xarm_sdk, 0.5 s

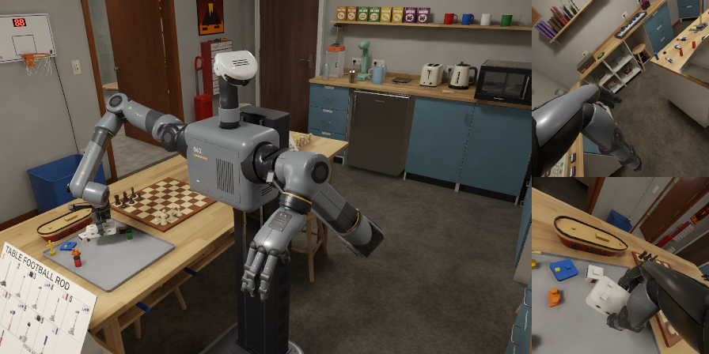R 277 -494 86, 1 -1 -100, -53 -85 0, 46, tips 16 14 124, 26 76 125, 6 76 124, -13 41 57. L 418 440 404, 0 0 -100, -100 0 0, 96, tips 17 13 122, 29 -106 123, 6 -107 125, -18 -107 121. Base. Camera 938 838 914, -72 -56 -42, -62 79 0
right.set_servo_cartesian([276.9, -493.7, 85.9, -180.0, -0.6, -31.9])
right.set_gripper_position(406)
right.move_thumb(16.1, 13.9, 123.7)
right.move_index(26.2, 76.2, 124.6)
right.move_middle(5.6, 76.3, 124.2)
right.move_ring(-13.4, 41.3, 57.0)
left.set_servo_cartesian([417.8, 439.7, 404.1, 180.0, 0.0, -90.0])
left.set_gripper_position(850)
left.move_thumb(16.9, 12.6, 122.0)
left.move_index(29.1, -106.0, 123.5)
left.move_middle(5.6, -106.9, 124.6)
left.move_ring(-18.0, -107.0, 121.0)
base.move(0.0, 0.0, 0.0)

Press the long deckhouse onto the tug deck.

right.set_servo_cartesian([280.3, -587.6, 131.8, -180.4, -0.1, -16.5])
right.set_gripper_position(278)
right.move_thumb(19.2, 46.7, 115.6)
right.move_index(25.2, 59.5, 120.5)
right.move_middle(5.6, 59.6, 119.2)
right.move_ring(-13.4, 43.3, 56.0)
left.set_servo_cartesian([417.7, 439.6, 404.2, 180.0, 0.0, -90.0])
